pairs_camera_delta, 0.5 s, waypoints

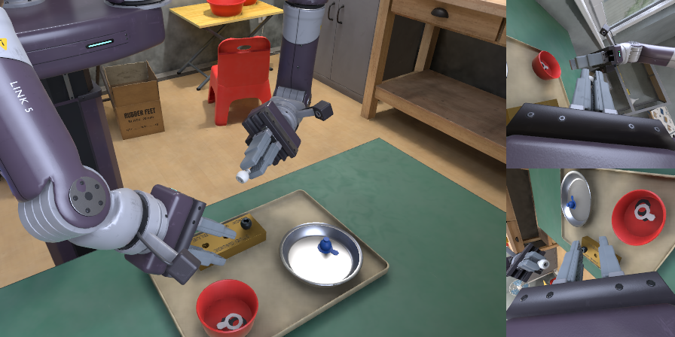R -48 104 550, 58 31 75, -37 92 -10, 27. L 1 -4 618, -33 58 -74, -59 -74 -32, 8. Camera 531, 0 -81 -59

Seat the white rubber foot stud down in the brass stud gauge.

R: position x=-6 y=-69 z=+27 rotation rx=+28.3 ry=+15.4 rz=-12.2 | L: position x=+2 y=+4 z=+4 rotation rx=+6.2 ry=-20.5 rz=+18.3 grip=-8
